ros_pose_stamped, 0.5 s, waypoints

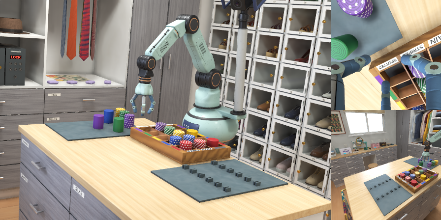R 481 93 127, 0 1 -100, -49 87 1, 63, tips 0 -40 146, 34 20 146, -34 20 146. Base. Camera 1680 1922 601, -58 -79 -20, -81 57 10
pose: {position: {x: 0.4810, y: 0.0928, z: 0.1269}, orientation: {x: 0.254, y: -0.967, z: -0.006, w: 0.000}}
gripper: {position: 0.0630}
thumb: {thumb_x: 0.0000, thumb_y: -0.0396, thumb_z: 0.1461}
index: {index_x: 0.0341, index_y: 0.0198, index_z: 0.1462}
middle: {middle_x: -0.0344, middle_y: 0.0196, middle_z: 0.1462}
base: {forward: 0.0000, left: 0.0000, turn_left: 0.000}

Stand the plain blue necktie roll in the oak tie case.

pose: {position: {x: 0.5201, y: -0.0937, z: 0.1274}, orientation: {x: 0.254, y: -0.967, z: -0.001, w: 0.001}}
gripper: {position: 0.0629}
thumb: {thumb_x: 0.0000, thumb_y: -0.0389, thumb_z: 0.1461}
index: {index_x: 0.0338, index_y: 0.0200, index_z: 0.1461}
middle: {middle_x: -0.0338, middle_y: 0.0195, middle_z: 0.1463}
base: {forward: 0.0001, left: 0.0000, turn_left: 0.000}
